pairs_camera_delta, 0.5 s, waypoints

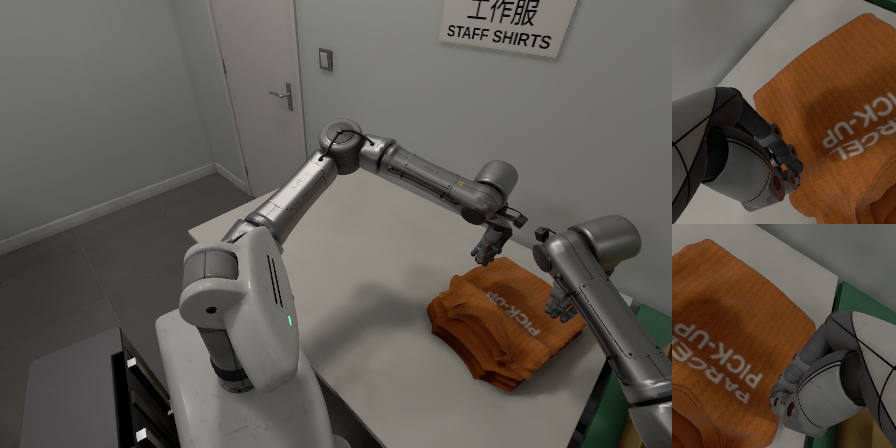R 470 187 713, -27 85 46, 81 -6 59, 0, tips 19 49 130, 19 57 136, 5 50 133, -11 55 131. L 374 90 836, -28 85 45, -81 5 -59, 0, tips 18 -46 133, 26 -56 136, 6 -53 135, -11 -55 132. Base. Camera 792, -2 -78 -63

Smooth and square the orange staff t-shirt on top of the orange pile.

R: position x=-43 y=+27 z=-13 rotation rx=+1.5 ry=+1.4 rz=-1.7 thumb thumb_x=-1 thumb_y=-7 thumb_z=+1 index index_x=+6 index_y=-1 index_z=+1 middle middle_x=+1 middle_y=+4 middle_z=+2 | L: position x=-44 y=+26 z=-10 rotation rx=+1.4 ry=+1.4 rz=-1.8 grip=+1 thumb thumb_x=+1 thumb_y=-1 thumb_z=+0 index index_x=-1 index_y=+2 index_z=-1 middle middle_x=+0 middle_y=+0 middle_z=+0 ring ring_x=+0 ring_y=+0 ring_z=+0 | base forward=+0 left=+0 turn_left=+0.0
